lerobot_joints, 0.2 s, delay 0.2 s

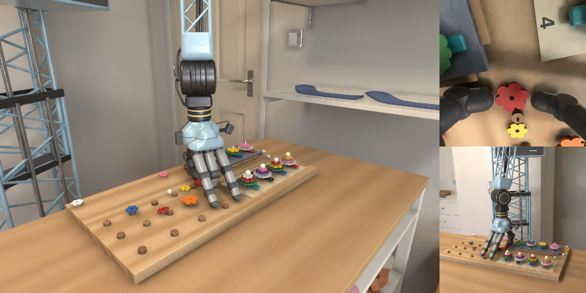R joints 0 77 -10 98 66 11 -25, 633 -93 26, 0 0 -100, 73 -68 0, 40, tips 0 -33 158, 30 124 157, 0 30 160, -30 123 159. Torso joints 881. Camera 895 -757 373, -28 90 -32, 95 30 -1
{"j1.pos": 0.3, "j2.pos": 77.0, "j3.pos": -10.3, "j4.pos": 98.5, "j5.pos": 65.8, "j6.pos": 11.1, "j7.pos": -25.4, "grip.pos": 26, "thumb_x.pos": 0.0, "thumb_y.pos": -33.2, "thumb_z.pos": 157.7, "index_x.pos": 30.3, "index_y.pos": 124.2, "index_z.pos": 156.9, "middle_x.pos": 0.0, "middle_y.pos": 30.4, "middle_z.pos": 159.8, "ring_x.pos": -30.3, "ring_y.pos": 122.7, "ring_z.pos": 158.9, "t1.pos": 881.1}

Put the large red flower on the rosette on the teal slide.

{"j1.pos": 0.3, "j2.pos": 77.1, "j3.pos": -10.4, "j4.pos": 98.4, "j5.pos": 65.8, "j6.pos": 11.2, "j7.pos": -25.3, "grip.pos": 19, "thumb_x.pos": 0.0, "thumb_y.pos": -27.2, "thumb_z.pos": 157.7, "index_x.pos": 30.3, "index_y.pos": 124.3, "index_z.pos": 156.9, "middle_x.pos": 0.0, "middle_y.pos": 24.0, "middle_z.pos": 159.8, "ring_x.pos": -30.3, "ring_y.pos": 125.2, "ring_z.pos": 156.4, "t1.pos": 881.1}
